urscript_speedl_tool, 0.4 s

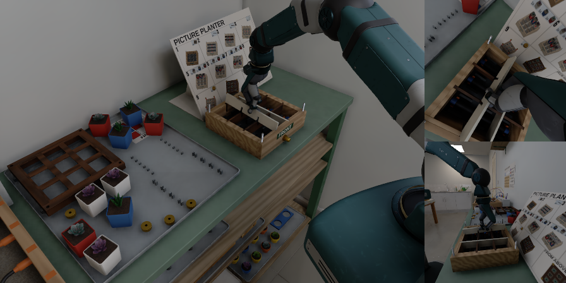R 147 641 911, 35 83 -43, -50 55 67, 0, tips 40 60 110, 20 44 119, 5 34 78. Base. Camera 730, -1 65 76, 100 1 0

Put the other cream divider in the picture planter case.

speedl(in_tool([0.001, 0.002, 0.002, 0.06, 0.01, -0.02]), a=5)
rq_move(255)
set_thumb([0.000, 0.000, 0.000])
set_index([0.000, 0.000, 0.000])
set_middle([0.000, 0.000, 0.000])
set_base([0.000, 0.000, 0.000])
